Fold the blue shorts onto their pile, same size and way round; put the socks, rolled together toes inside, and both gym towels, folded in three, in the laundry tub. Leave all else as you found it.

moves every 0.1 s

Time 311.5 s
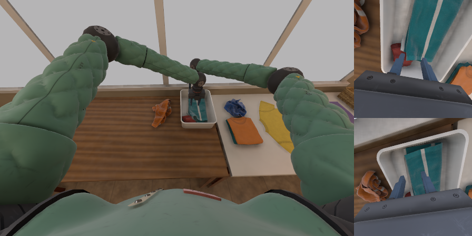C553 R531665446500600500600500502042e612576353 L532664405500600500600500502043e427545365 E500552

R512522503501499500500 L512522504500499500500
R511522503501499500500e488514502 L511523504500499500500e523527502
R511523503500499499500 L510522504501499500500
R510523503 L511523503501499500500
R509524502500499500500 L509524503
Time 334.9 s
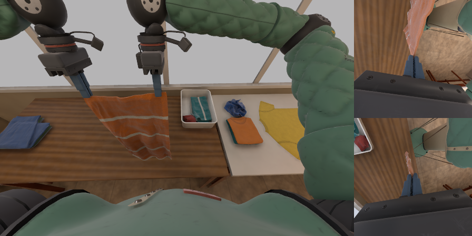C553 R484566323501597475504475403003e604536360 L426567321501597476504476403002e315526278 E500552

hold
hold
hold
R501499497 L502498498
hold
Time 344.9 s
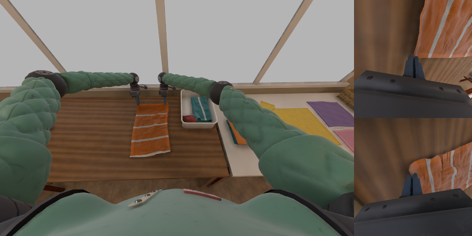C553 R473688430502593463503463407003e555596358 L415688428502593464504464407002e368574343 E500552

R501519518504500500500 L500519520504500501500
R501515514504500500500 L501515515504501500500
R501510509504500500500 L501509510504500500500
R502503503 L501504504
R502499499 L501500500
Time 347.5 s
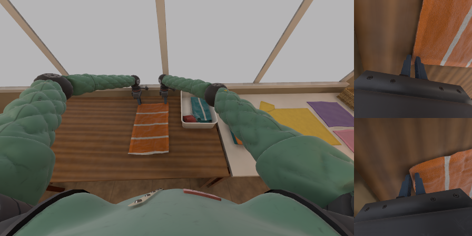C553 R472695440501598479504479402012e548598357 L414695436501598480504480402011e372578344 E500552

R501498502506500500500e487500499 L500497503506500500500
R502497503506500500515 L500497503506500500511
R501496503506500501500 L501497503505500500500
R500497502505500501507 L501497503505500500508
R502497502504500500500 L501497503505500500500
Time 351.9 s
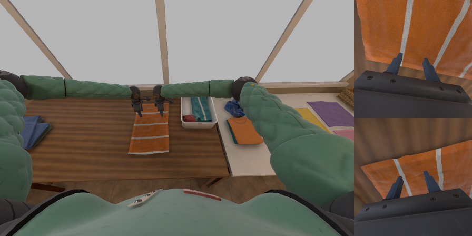C553 R468688405500600499506499400055e580591359 L426688402501600500506500400053e347565328 E500552

R500513497501499500500e487509499 L501513496
R500514497 L501514496500499500500
R501514498 L501514497
R501514498 L501514497
R501510499 L501509499
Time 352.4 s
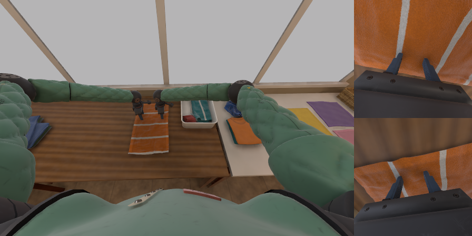C553 R468696404500600500507500400055e577595358 L426697401500600500507500400053e349569329 E500552

R501507499 L501507498
R501503499
hold
L501502499
hold
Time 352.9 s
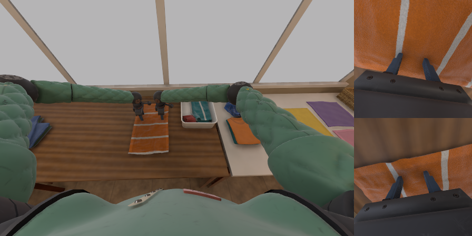C553 R468698404500600500507500400055e577596359 L426698402500600500507500400053e349571330 E500552

R501501499499500500494 L501502499500500500496
hold
L501501498500500500496
hold
R501501498500500500495 L501502498500500500493
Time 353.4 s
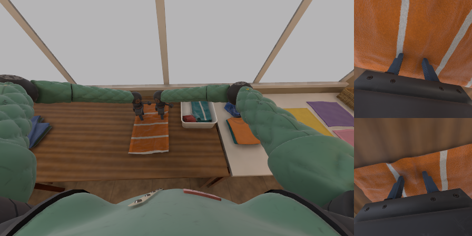C553 R468698405500600499507499400044e577596359 L426698402500600500507500400050e349571330 E500552

hold
hold
L501502498500500500504
hold
hold
R501501498500500500494 L501501498500500500494
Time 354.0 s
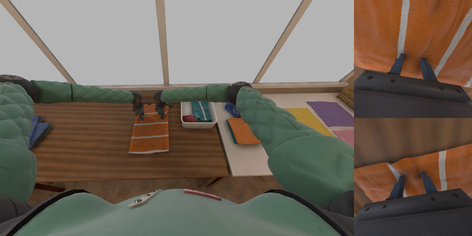C553 R468698404500600500507500400044e577596359 L426698402500600500507500400043e349571330 E500552

hold
hold
hold
hold
hold
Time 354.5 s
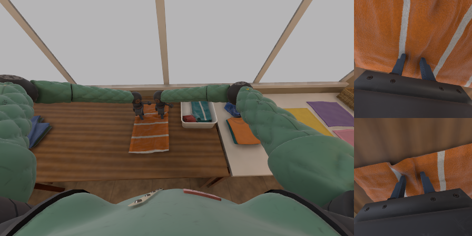C553 R468698404500600500507500400039e577596359 L426698402500600500507500400038e349571330 E500552

hold
hold
R501501498500500500494 L501502499500500500494
hold
hold
hold
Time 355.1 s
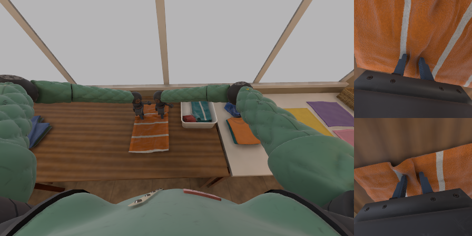C553 R468698404500600500507500400033e577596359 L426698402501600500507500400032e349571330 E500552

R501501499499500500494 L500501498500500500495
hold
hold
hold
R501501498500499500495 L501502498500500500494
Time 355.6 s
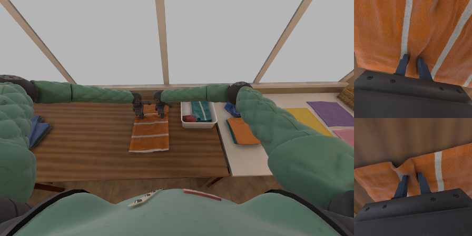C553 R468698404500600499507499400027e577596359 L426698402501600500507500400027e349571330 E500552

hold
hold
hold
R501501498500500500494 L501502498500500501494
hold
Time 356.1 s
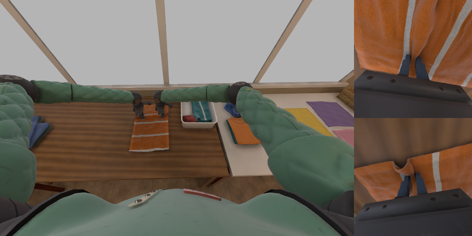C553 R468698404500600499507499400017e577596359 L426698402500600500507500400016e349571330 E500552

L501502499500500500500
hold
R501501498500500500494 L500501498500500500494
hold
hold
hold
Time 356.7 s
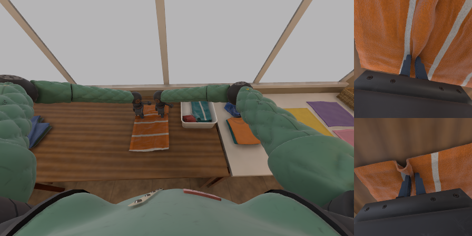C553 R468698404500600499507499400013e577596359 L426698402500600500507500400012e349571330 E500552

R501501499500500500495 L501502498500500500495
hold
hold
hold
R501501498500500500495 L501502498500500500495
hold
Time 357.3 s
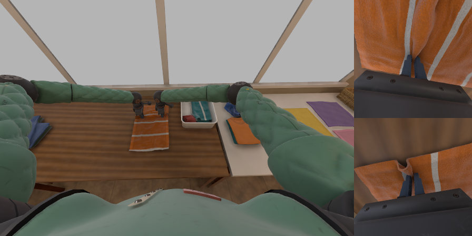C553 R468698404500600500507500400009e577596359 L426698402500600500507500400009e349571330 E500552

L501502498500500500495
L501502498500500500495
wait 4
R501494498 L501494498
R501485497 L501485497
R501474496e499489504 L501475496e499490501
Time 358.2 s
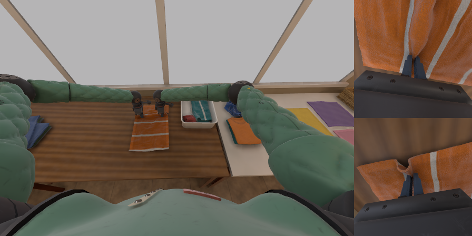C553 R468695403500600499507499400006e578595358 L426695401501600500507500400008e348569329 E500552

R501466495e501484505 L501466495e497485500
R502463494e502484505 L501462494e496485498
R502465493500500500490e501487504 L501465493e496488497
R501466493e500488503 L501465493e495489498
R501465493e501487503 L501465493500499500500e495488497
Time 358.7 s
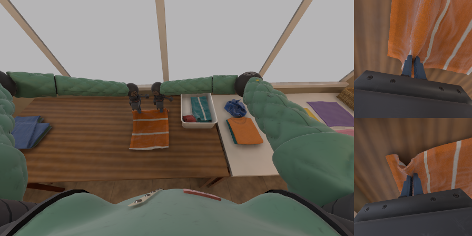C553 R468677401500600500507500400005e582585361 L426677398501600501507501400008e343560325 E500552

R501466492e502487503 L501467492
R501465492500499500500 L501466492
R501466492 L501466491
R501466492 L502465491499499500500
R502465493500499500500 L501465491e497488498
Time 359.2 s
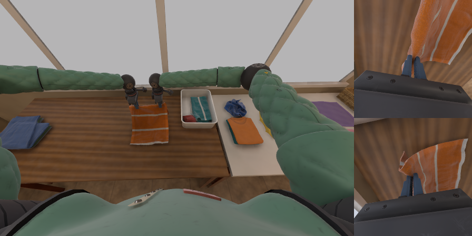C553 R468659397500600500508500400005e587576362 L426659394501600500509500400008e338552320 E500552

R502466493e499495501 L502465491500499501500e498486497
R502466494500498500500e499484503 L502465491500498501500e498488497
R502466494500498500500e498480504 L503465491500498500500e498489498
R503465495500497500500e499481503 L503466491500497500500
R503466495499497500500 L503466491500497500500
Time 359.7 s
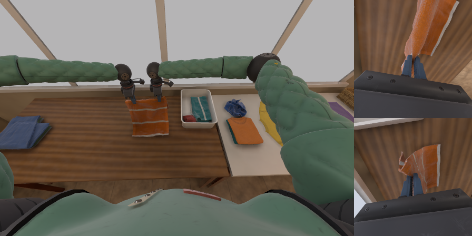C553 R469641395500600500513500401005e590566363 L427641390500600501513501401008e334544315 E500552

R503466495500497500500 L504466491500497500500
R504466496500497500500 L504467492499498500500
R505465496500497500500 L506465492499497500500
R506466497500497500500 L507466492500496500500e501488500
R507467500500494500500 L509466493500494500500e504487503
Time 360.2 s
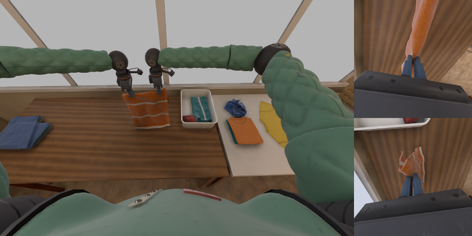C553 R471624394500600500518500402005e593557363 L430624386501600501519501402008e332538312 E500552

R508466503500490500500 L510466493500491500500e505487504
R510468507500488500500 L513468494500488500500
R512469510500488500500 L516469494500488501500
R513471513500488500500e502487500 L520471495499489500500e507496510
R515472515500488500500e502487499 L522472496499488500500e513489514
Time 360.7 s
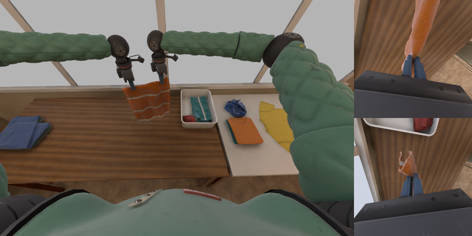C553 R476608399500600499539499408005e597549362 L437608384501600500539500408008e334531313 E500552

R515475516500488500500e502490499 L523475497500487500500e516486516
R515478516500487500500 L524477498500488500500e519487518
R514482515500487500500 L523483499500488500500
R512485514500488500500 L521486500500488500500
R512487514501488500500 L522487501500488500500
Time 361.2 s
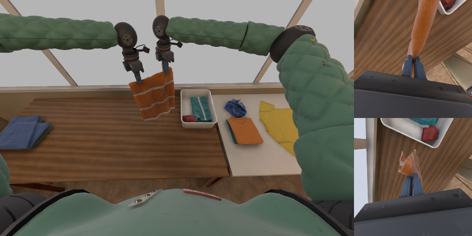C553 R483598408500600499559499419005e600543361 L448599384500600500559500419005e340524319 E500552

R512488515501487500500 L523488502500488500500
R513489517500487500500 L525489503500487500500
R513490517500487500500 L527489503500487500500
R514490518500488500500 L528490503500488500500e525493521
R514491517501488500500 L528491504500488500490e525492520
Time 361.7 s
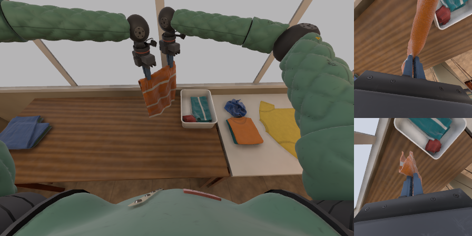C553 R489594418501600499576499435005e602542360 L462594386500600500576500435005e350520327 E500552

R514492517501487500500 L529492504501487500500
R513494516500487500500 L529493504501488500500
R514495516500487500500e495502502 L529495505500488500500
R515496515500488500500e497502501 L529497505500487500500
R516497515501488500500e497501501 L532497506500487500500
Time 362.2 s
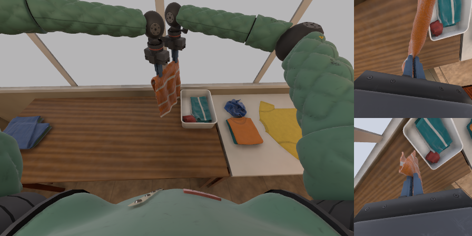C553 R496592427501600499589499454005e603541360 L476592390500600500589500454004e362516336 E500552

R516498515500488500500 L533497507500488500500
R517497515500489500500 L534497507500489500500e534499521
R517497514500489500500 L534498508501489499500e534498520
R517497513501488500500 L534498508501489500500
R516498512501488500500 L533498507500488500500
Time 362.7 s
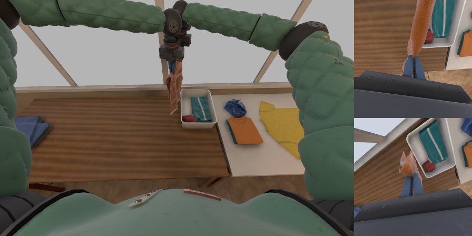C553 R504591435501600500596499474005e605540359 L494591395500600500596500473004e377513345 E500552

R516498512500488500500 L533498508500488500500
R517498511500489500500 L532498508501488500500e534503516
R518498509500490500500 L532499507501490500500e535502515
R520499508500491500500 L531499506500491499500e536504515
R521500507500493500500 L531500506500493499500
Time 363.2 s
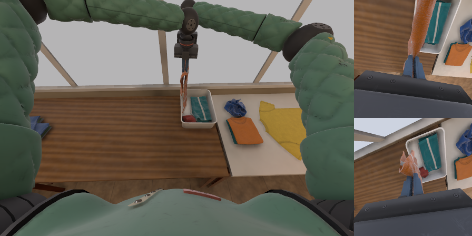C553 R513591441501600500600499492005e608541357 L510592399500600500600500492004e393511352 E500552

R522502508501494500500 L532502506500494500500
R523504507501495500500 L533505506500495500500
R524506506500495500500 L531506506501495500500
R520505503500495500500 L524505504501495500500e529508509
R514503501500496500500 L515503502
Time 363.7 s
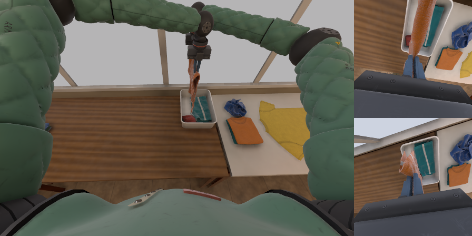C553 R525595445500600500600500501005e614543354 L526595403499600500600501501004e409513357 E500552

R506500499 L506500500500498499500
L500498499
hold
hold
hold
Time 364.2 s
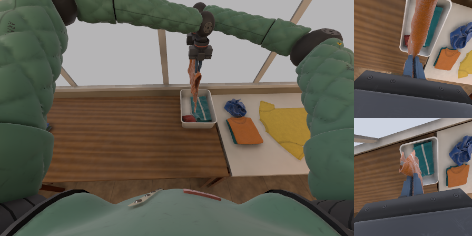C553 R526595445500600500600500502005e616544354 L527595403500600500600500502004e411513358 E500552

hold
L500499498
R498499499
hold
hold
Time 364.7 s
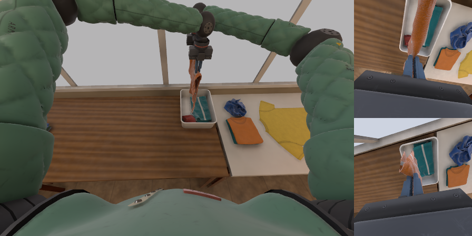C553 R526595445500600500600500502005e615544354 L527595403500600500600500502004e410513358 E500552

hold
hold
L499499498
hold
hold
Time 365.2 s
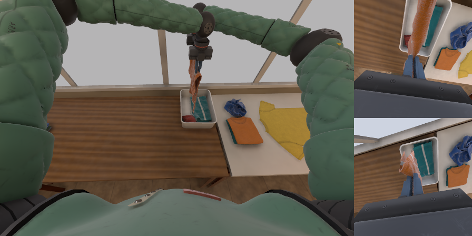C553 R526595445500600500600500502005e615544354 L527595403500600500600500502004e411513358 E500552

hold
hold
hold
hold
hold
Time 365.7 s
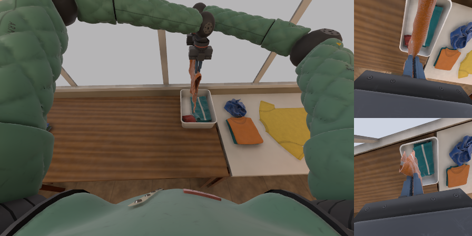C553 R526595445500600500600500502005e615544354 L527595403500600500600500502004e411513358 E500552

L499498499
hold
hold
hold
hold
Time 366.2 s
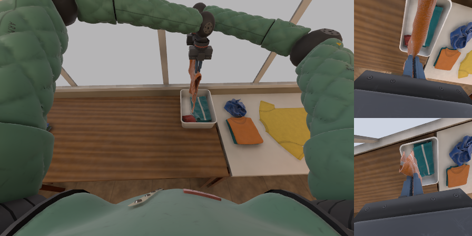C553 R526595445500600500600500502005e615544354 L527595403500600500600500502004e411513358 E500552

hold
hold
hold
hold
hold
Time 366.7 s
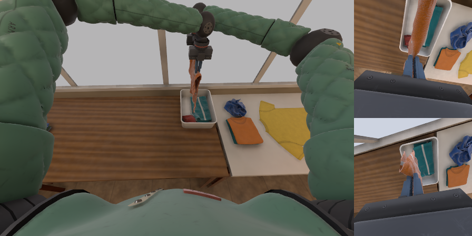C553 R526595445500600500600500502005e615544354 L527595403500600500600500502004e411513358 E500552

hold
hold
hold
hold
hold
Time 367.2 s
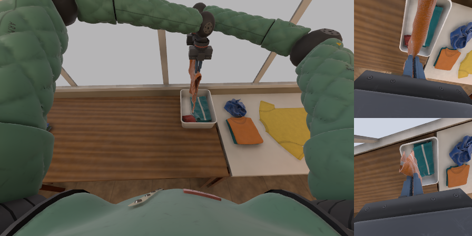C553 R526595445500600500600500502005e615544354 L527595403500600500600500502004e411513358 E500552

hold
hold
R497502499 L497502499
R495506500e487505506 L494506500
R493511502 L493511502
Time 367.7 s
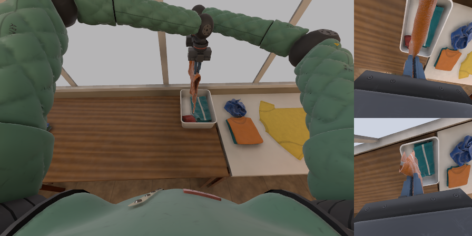C553 R525598445500600500600500502005e614545355 L525598404500600500600500502004e410515358 E500552

R493513503 L492514503500500500500
R495517502 L494517502
R497517502 L496517502
R500517500500501500500 L500516500
R502516499 L502517499e509515505
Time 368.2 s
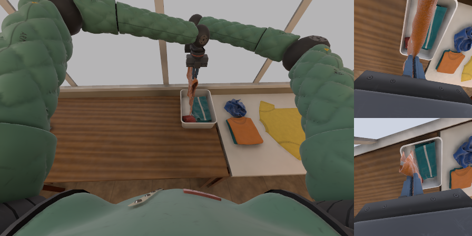C553 R524607447500600500600500501005e613549355 L524607405500600500600500502004e410520359 E500552

R505516498 L505516498
R508515498e494510503 L508515498
R510514499 L510514498
R510513499 L511514499
R511514498 L511513499
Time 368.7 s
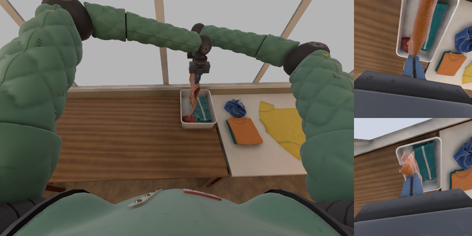C553 R529616447500600500600500501005e616553354 L529616405500600500600500502004e414525361 E500552

R511511499 L511512499
R513511498 L513511498
R513510498 L513510498
R514510498500500499500 L514510498
R513510499500499498500 L514511498501500498500e517516504
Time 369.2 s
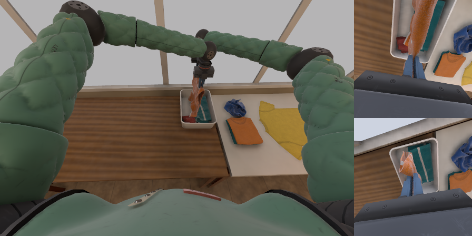C553 R536623447501600500600499501005e620557352 L537623405500600500600500502004e421530363 E500552

R513511499501499497500e495506502 L513511499501500497500e514516503
R513512499501500496500 L512511500500500496500e514519504
R513511499500500496500 L513512499500500496500
R513511499500500497500 L514512498500500496500
R514512498500500497500 L514512498500500497500
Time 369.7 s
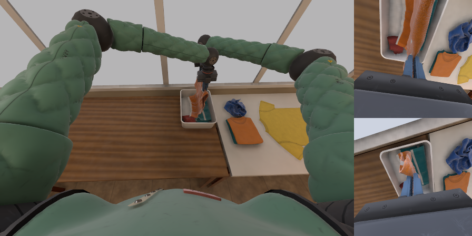C553 R544630447507600500600493501005e622557351 L544630405506600500600494501004e426535364 E500552

R514512498500500496500 L514511499500500497500
R513512498500500496500 L513512498501500497500
R513512499500500497500 L513512498501500496500
R513511499501500497500 L513511499500500496500
R513511499501500496500 L513511499500500497500e516520502
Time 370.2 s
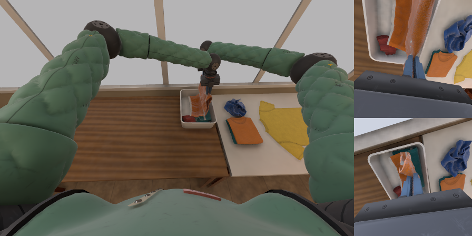C553 R551637447512599501599488501005e624560349 L552637405512599500599488501004e430542365 E500552

R513511498500500496500 L513511499500500497500e515517501
R514511498500500496500 L514512498501500496500
R514511499500500497500 L513512498501499496500
R513510499500500497500 L513510499500499497500
R513511499500500497500 L513510499500500497500
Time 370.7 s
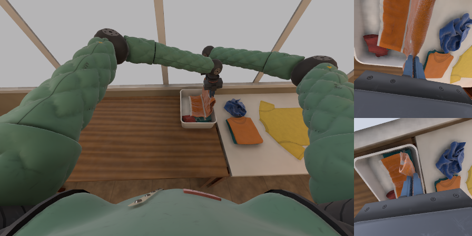C553 R559644447518598500598482501005e626562348 L559644405517599501599483502004e435547366 E500552

R514511499501500496500e493507503 L514511498500500497500
R514511499501500496500e493506503 L514512498501500496500
R513510499500500497500e491507505 L514511498501500496500
R513511498500500496500 L513511499500500496500
R513511498500500496500 L513511499500500496500
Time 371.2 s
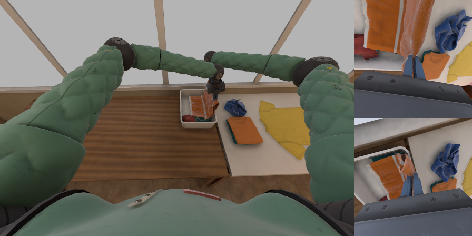C553 R566650447524597501597476501005e627563348 L567650405523597501597477502004e440554366 E500552

R513512499500500495500 L513512499500500496500e514521498
R512513499500500495500 L512513498501500495500e512521498
R511513499501499495500 L511513498501500495500e512524498
R510513499501500495500 L510513499500500494500e508526497
R507510499500500495500 L507510499500500495500
